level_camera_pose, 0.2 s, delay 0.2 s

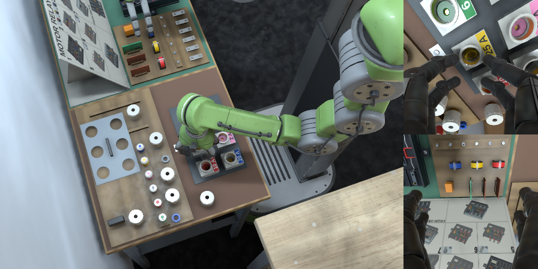R -177 1053 805, 0 100 0, 33 0 -94, 126, tips 18 -74 147, 18 74 147, -18 74 147, -18 -74 147. L -4 1206 440, 0 100 0, 98 0 -20, 30, tips 19 23 147, 18 -23 147, -18 -23 146, -18 24 147. Base. Camera 1261, 1 93 37, 100 -1 0
R456763451500600500533500406126t500500500i500500500m500500500r500500500 L499801360500600500598500480030t500500500i500500500m500500500r500500500 B500500500

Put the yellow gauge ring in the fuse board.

L500800363500600500566500425031t500501500
